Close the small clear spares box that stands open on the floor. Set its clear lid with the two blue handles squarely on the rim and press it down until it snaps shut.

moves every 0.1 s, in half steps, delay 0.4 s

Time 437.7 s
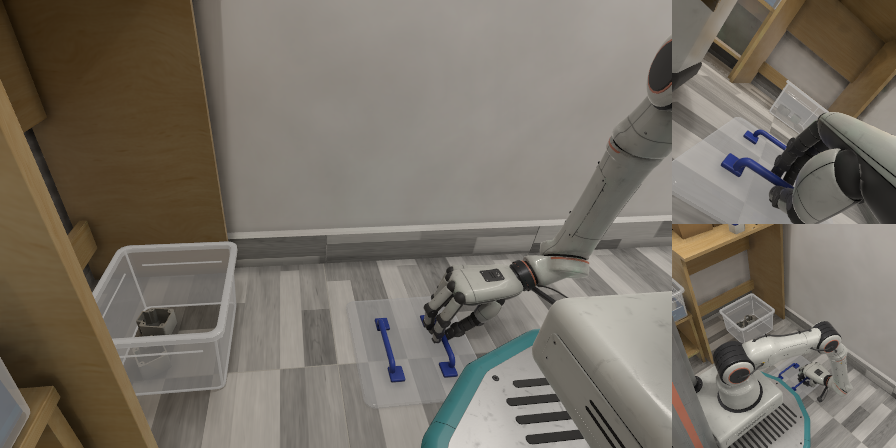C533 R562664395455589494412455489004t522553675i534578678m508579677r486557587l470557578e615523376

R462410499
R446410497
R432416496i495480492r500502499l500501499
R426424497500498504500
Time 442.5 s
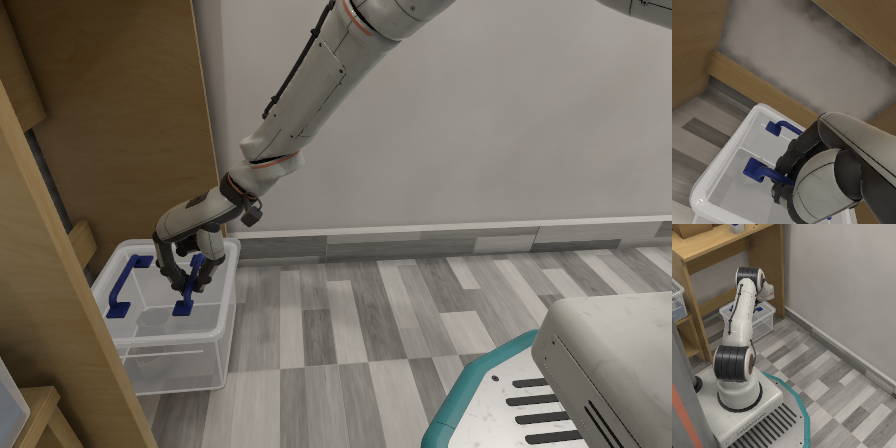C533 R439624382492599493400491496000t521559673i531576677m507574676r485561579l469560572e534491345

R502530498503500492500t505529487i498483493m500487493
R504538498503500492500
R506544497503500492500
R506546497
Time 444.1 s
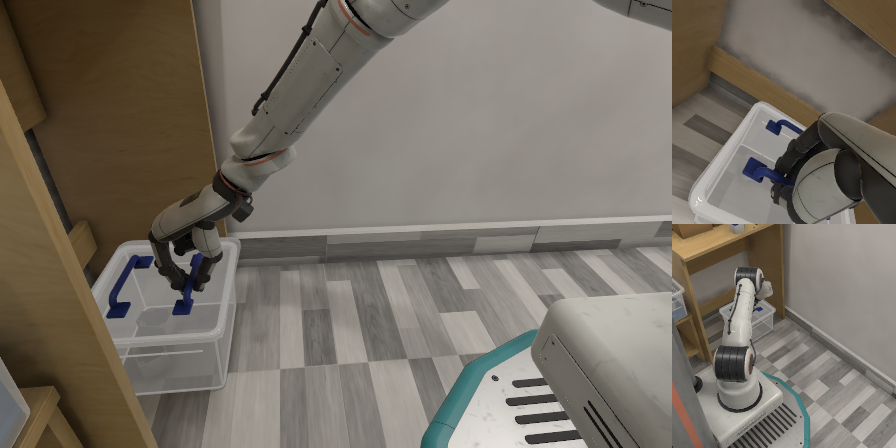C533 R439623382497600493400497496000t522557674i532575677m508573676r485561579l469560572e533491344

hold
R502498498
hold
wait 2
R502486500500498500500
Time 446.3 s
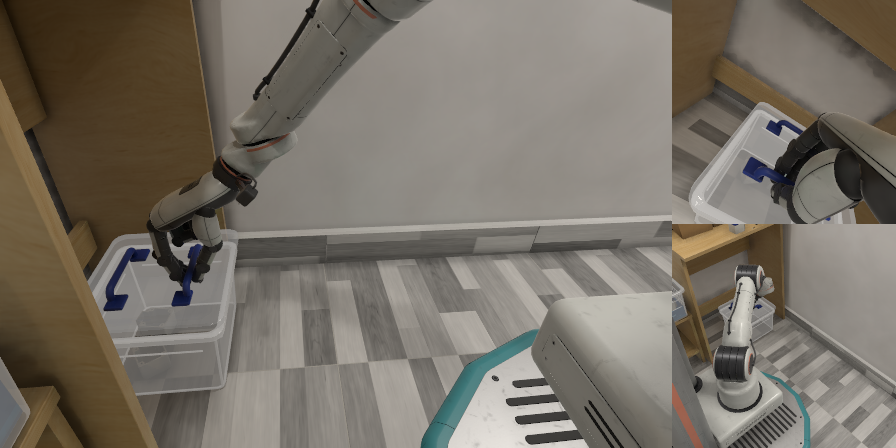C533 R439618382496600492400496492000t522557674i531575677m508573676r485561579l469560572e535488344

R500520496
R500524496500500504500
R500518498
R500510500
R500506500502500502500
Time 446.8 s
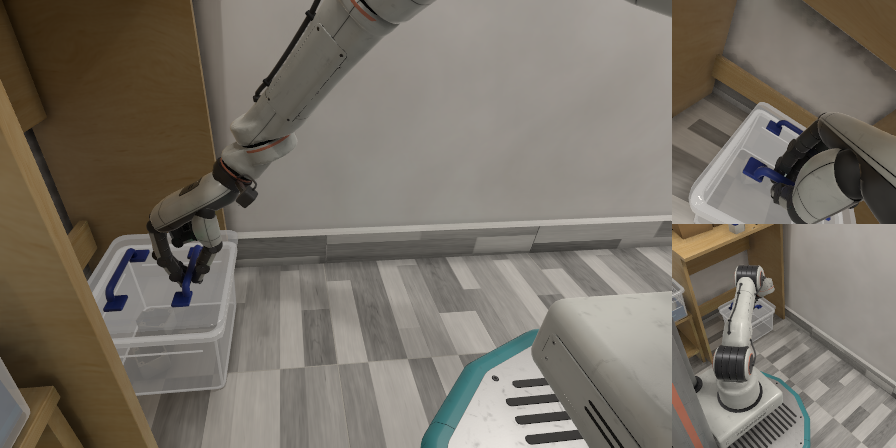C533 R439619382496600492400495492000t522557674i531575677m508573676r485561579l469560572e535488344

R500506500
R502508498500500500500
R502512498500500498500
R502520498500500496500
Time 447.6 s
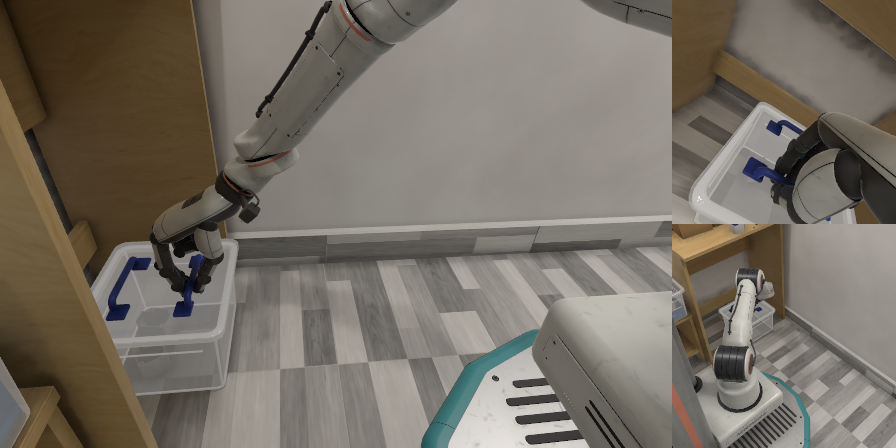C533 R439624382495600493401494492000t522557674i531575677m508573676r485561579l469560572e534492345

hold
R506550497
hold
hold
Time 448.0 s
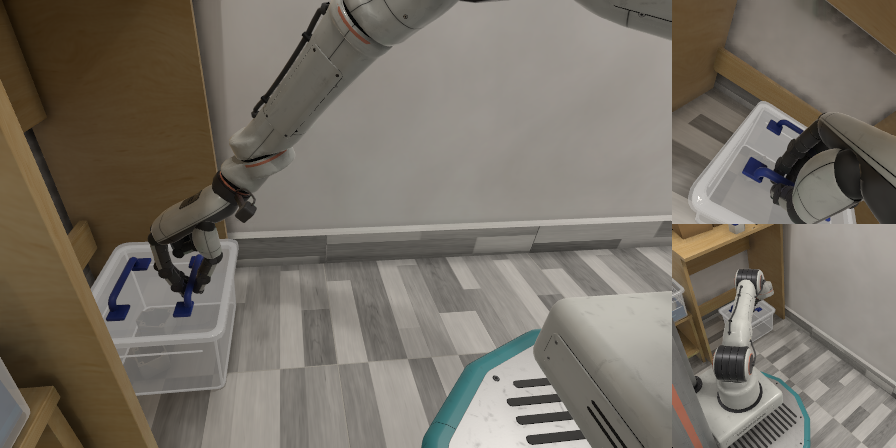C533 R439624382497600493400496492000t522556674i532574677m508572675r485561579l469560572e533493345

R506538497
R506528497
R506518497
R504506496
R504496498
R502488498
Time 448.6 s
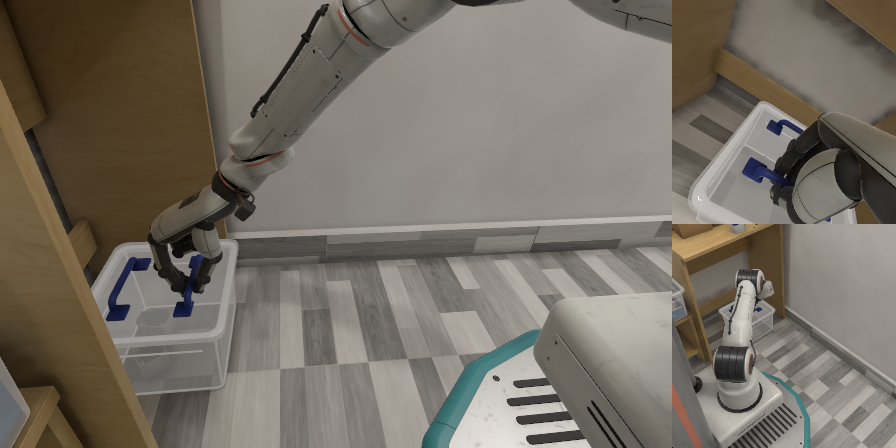C533 R439624382497600492400496492000t522556674i532574677m508572675r485561579l469560572e533494345

R502486498
R500488498502500496500
Rt504532486i497481492m499485492
hold
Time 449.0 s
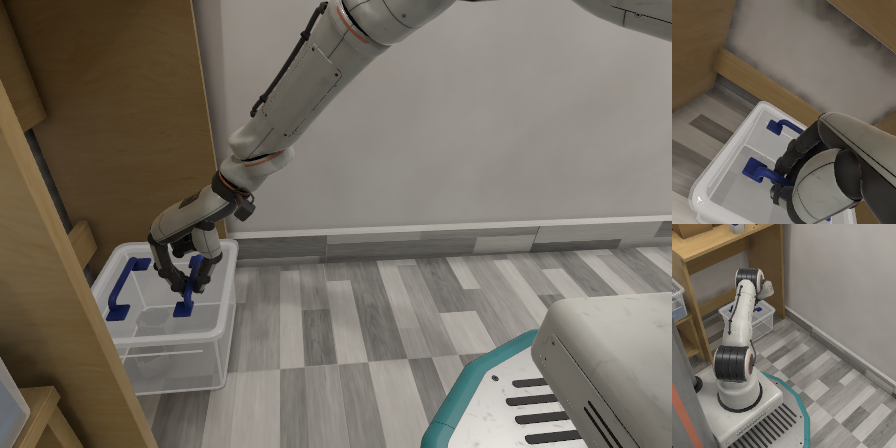C533 R439624382497600492400497492000t522556674i531575677m508573676r485561579l469560572e533493345

R502496500
R502498500t503525490i499485494m501489494
R500500500t501509497i500495498m501496498
R500502498t500499500i499501500m500501500
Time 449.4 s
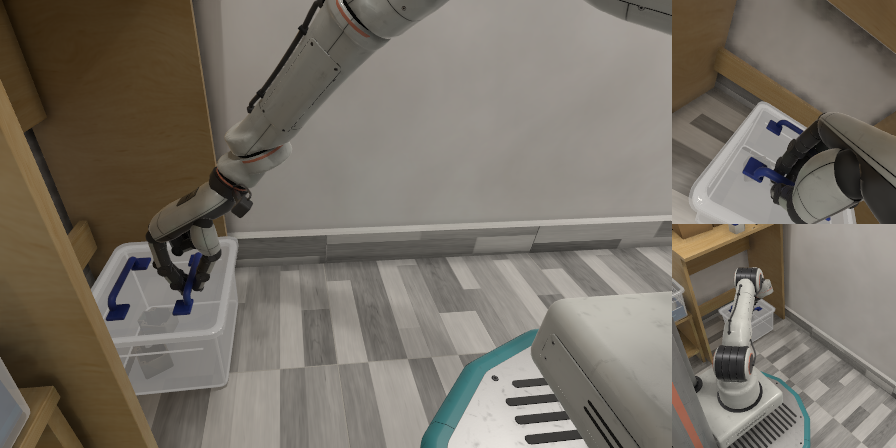C533 R439623382499600493400498492000t522557674i531575677m508573676r485561579l469560572e533492344

R500502498t499499500i499502500m499502500
Rt500498500i499503500m499502500
Rt500498500i500503500m500503500
R500494500t500493500i500509500m500509500r500499502l500499502
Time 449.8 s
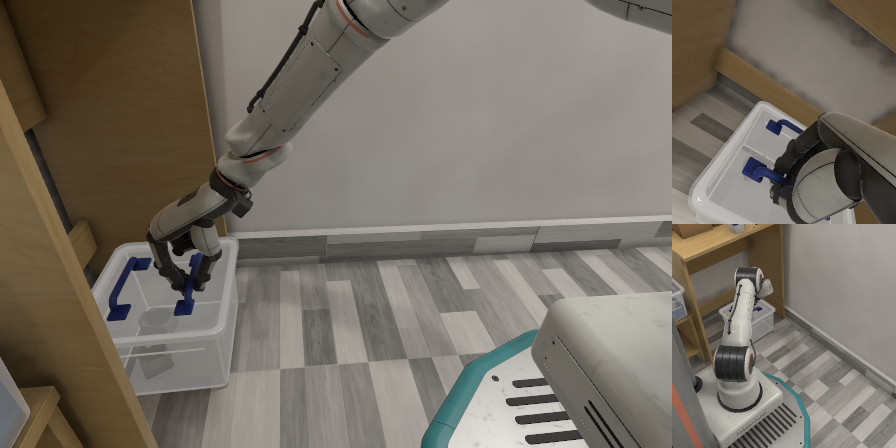C533 R439623382499600493400499492000t522556674i533574677m508573676r485561579l469560572e533492344

R500490500t500484501i501516501m501518501
R500482500t500479502i502519501m502522501r500497508l501497507
R502472500t500480502i502515500m502519501r500498505l502496506
R504464500t500485502i502508499m502512500r501496506l501498507
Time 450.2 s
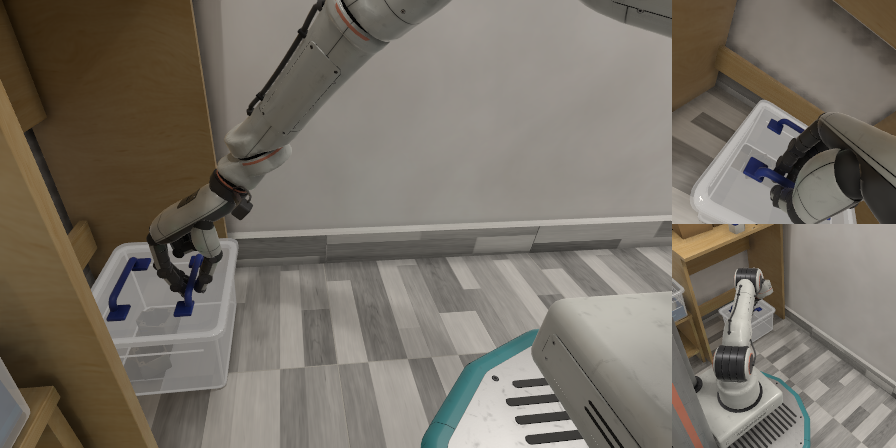C533 R439624382500600493400499492000t521554674i531577677m507575676r485561579l469560572e533492344

R508456501500498504500t500501501i501500500m501501501r501498505l501500505
R514454499499498508500t500508501i500495501m500494501
R520454500501498514500t500509500i499494501m499492500r500500503l501500502
R524458500500498520500r499501502
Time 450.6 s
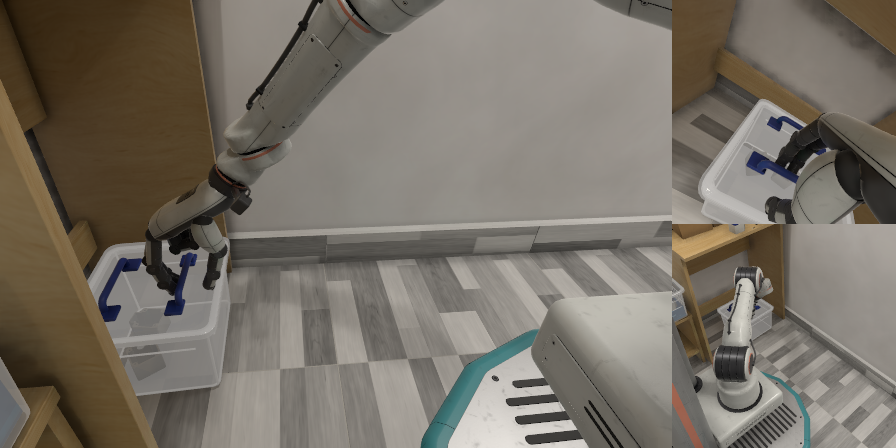C533 R439621382499600493400499492043t521534676i533598678m509599677r486558586l469556579e534490344

R530460501500498526500i500498500r499501502
R534462501499498530500m500499500
R540464502499498534500
R544464502499498534500
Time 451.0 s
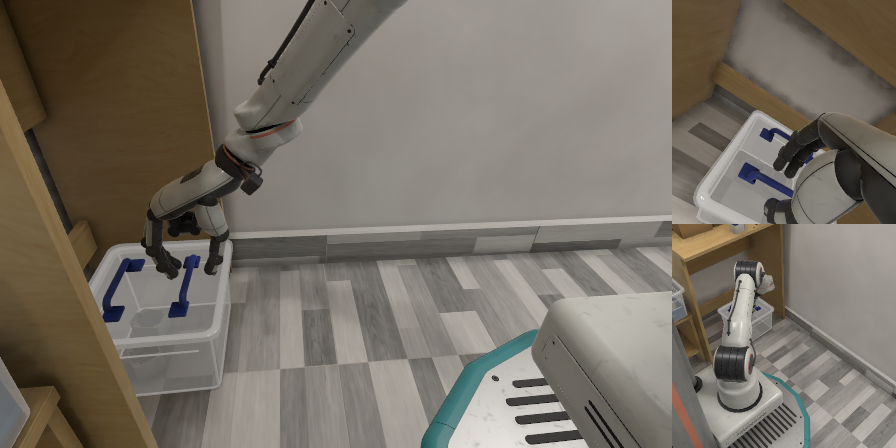C533 R441611382493600494401493491038t522537677i534596678m509597678r487556592l470556584e537481343

R548466504499498530500
R544470506498498524500
R526484502499498514500
hold
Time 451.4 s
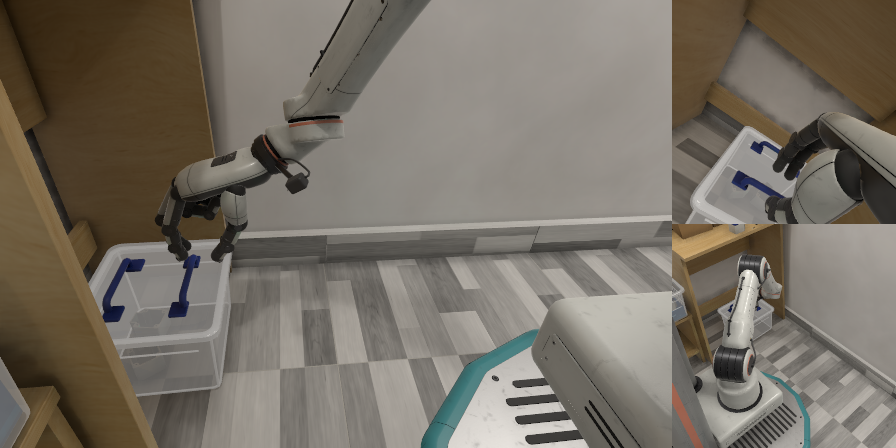C533 R447602382471596495405471490034t522539677i534594678m509594678r486557593l470556584e545473346

hold
hold
hold
hold
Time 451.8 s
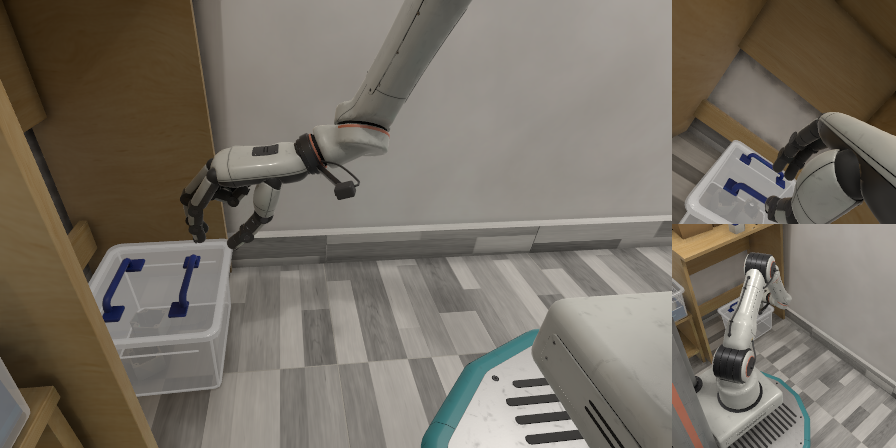C533 R454596384454589496412454489034t522539677i534594678m509594678r486557593l470556584e551469349

R502498498
hold
R502498498
hold
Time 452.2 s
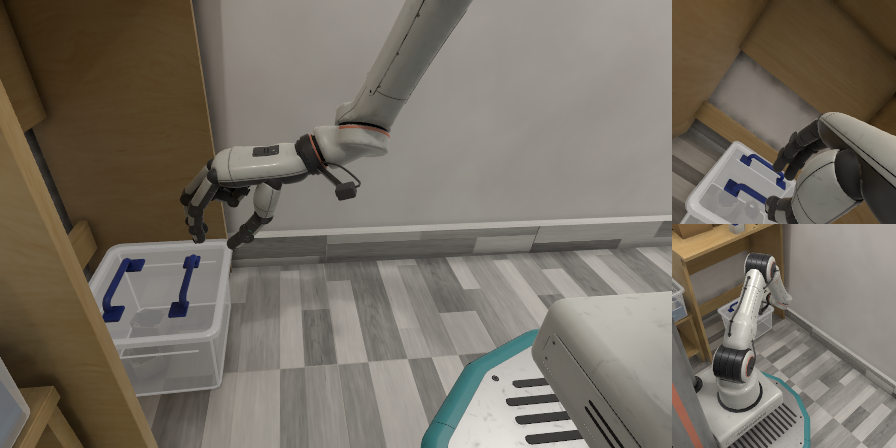C533 R454596384455589495412454489034t522539677i534594678m509594678r486557593l470556584e551470349

hold
hold
hold
hold
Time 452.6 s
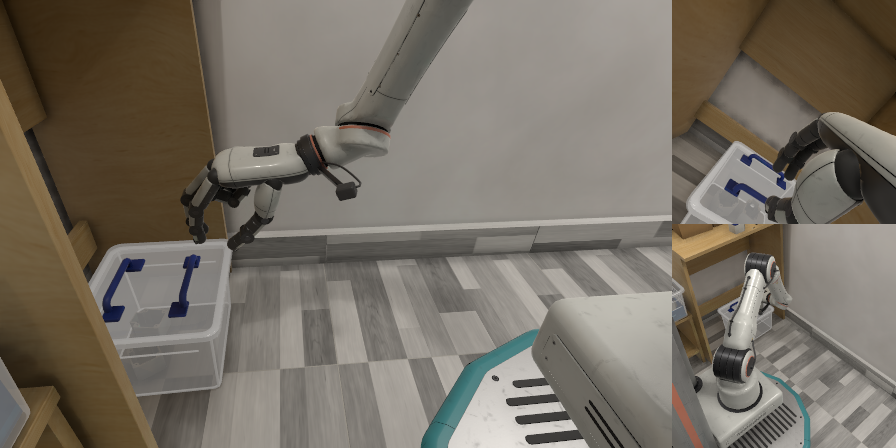C533 R454596383455589495412454489034t522539677i534594678m509594678r486557593l470556584e551470349

hold
hold
hold
hold
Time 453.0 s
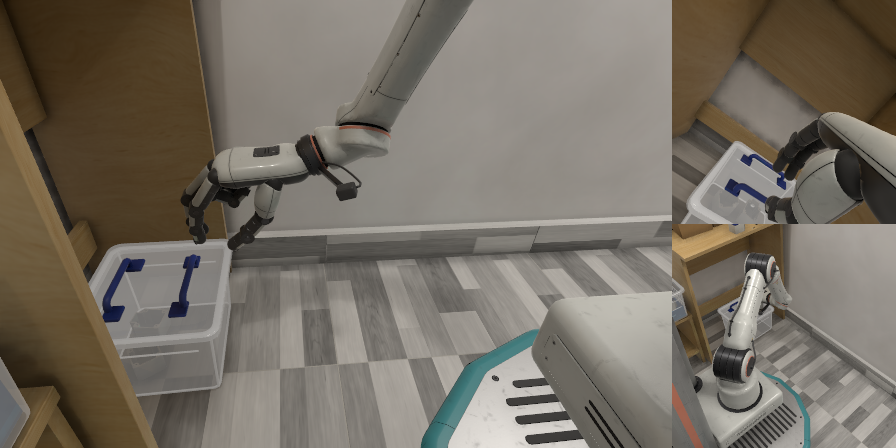C533 R455596383455589495412454489034t522539677i534594678m509594678r486557593l470556584e551470349

done
